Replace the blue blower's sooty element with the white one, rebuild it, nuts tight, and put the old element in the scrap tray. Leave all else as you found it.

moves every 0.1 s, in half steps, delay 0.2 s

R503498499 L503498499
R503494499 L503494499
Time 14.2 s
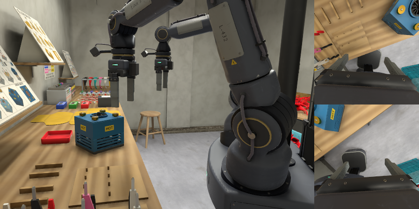C509 R504528512500600500524500597110e579450503 L473530427500600500524500597110e525451371

R503484499e498484499 L503484499e499484502
R501468498e497468501 L501468498e497468501
R501454498e497456501 L501454498e498456499
R501444498e500454500 L503444499e500454500
R503444499e501456498 L503446499e502454501
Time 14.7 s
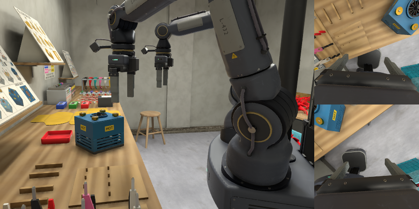C509 R504523512500600500523500597110e579447503 L473526427500600500524500597110e525448371

R503452499e500456500 L503452499e500456500
R503454499e500456500 L501454498e498456499
R501458498e497456501 L501458498e497458501
R501456498e497456501 L501456498e499456502
R503456499e497456501 L503456499e499456502
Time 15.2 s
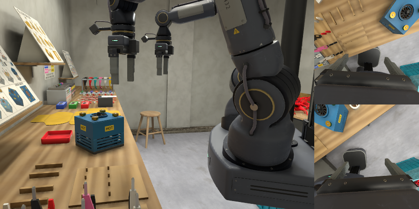C509 R504510512500600500524500597110e580435503 L473513427500600500524500597110e525436371

R503454499e500456500 L503454499e500456500
R503460499e498456499 L503460499e497456501
R503474499e496462501 L503474499e497464503
hold
hold
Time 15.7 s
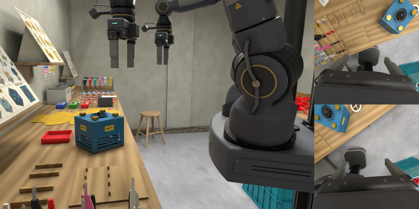C509 R504500512500600500524500597110e579424503 L473502427500600500524500597110e525425371

hold
hold
hold
B500499501
B502494508
B504486519
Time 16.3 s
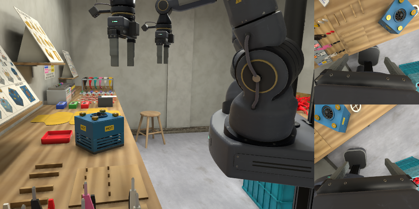C509 R504499512500600500524500597110e579421503 L473502427500600500523500597110e525422371

B507477533
B509469544
B512461554
L502498501 B515455563
B517450571
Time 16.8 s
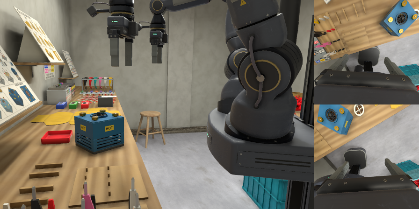C509 R496499513500600500515500599110e572421511 L473502426500600500515500599110e528422375

B518446577
B519444580
B520443581
B520444580
B519445579
